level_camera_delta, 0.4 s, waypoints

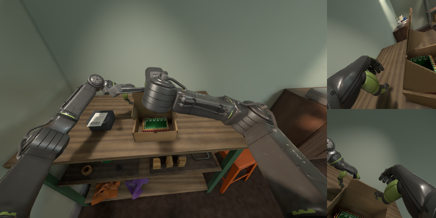R -51 202 413, -12 76 64, -3 -65 76, 37, tips 15 21 124, 21 73 126, 4 72 125, -13 73 121, -28 75 109. L -162 355 550, 37 92 11, -75 37 -54, 42, tips 15 -18 124, 22 -75 125, 4 -75 125, -12 -76 121, -27 -78 110. Base. Head 0 37. Camera 512, 0 61 79, 100 0 0

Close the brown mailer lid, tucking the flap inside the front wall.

R500500500500500500501t500499501i500500500m500500500l500500500 L566563509515532509499t500500500i500500500m500501500r500500500l500500500 B500500500
